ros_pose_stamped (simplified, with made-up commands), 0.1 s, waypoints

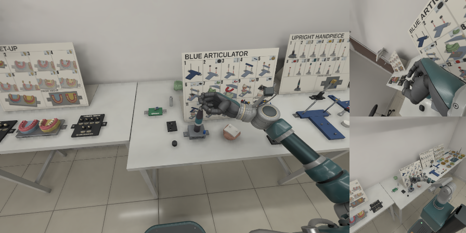R 469 -133 175, -21 98 0, 98 21 0, 3, tips 18 34 106, 18 60 108, 6 44 75, -10 40 66, -21 39 60. Base. Head -6 49. Camera 130 -12 518, 65 -6 -75, -10 -100 0
pose: {position: {x: 0.4691, y: -0.1326, z: 0.1750}, orientation: {x: -0.442, y: -0.552, z: -0.444, w: 0.551}}
gripper: {position: 0.0030}
thumb: {thumb_x: 0.0179, thumb_y: 0.0338, thumb_z: 0.1061}
index: {index_x: 0.0181, index_y: 0.0599, index_z: 0.1078}
middle: {middle_x: 0.0062, middle_y: 0.0437, middle_z: 0.0745}
ring: {ring_x: -0.0101, ring_y: 0.0402, ring_z: 0.0663}
little: {little_x: -0.0213, little_y: 0.0388, little_z: 0.0600}
base: {forward: 0.0000, left: 0.0000, turn_left: 0.000}
head: {pan: -0.098, tilt: 0.851}

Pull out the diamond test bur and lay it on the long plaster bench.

pose: {position: {x: 0.4696, y: -0.1331, z: 0.1752}, orientation: {x: -0.442, y: -0.552, z: -0.443, w: 0.550}}
gripper: {position: 0.0000}
thumb: {thumb_x: 0.0179, thumb_y: 0.0388, thumb_z: 0.1061}
index: {index_x: 0.0191, index_y: 0.0549, index_z: 0.1078}
middle: {middle_x: 0.0061, middle_y: 0.0440, middle_z: 0.0746}
ring: {ring_x: -0.0101, ring_y: 0.0401, ring_z: 0.0667}
little: {little_x: -0.0205, little_y: 0.0388, little_z: 0.0600}
base: {forward: 0.0002, left: 0.0006, turn_left: 0.001}
head: {pan: -0.084, tilt: 0.853}
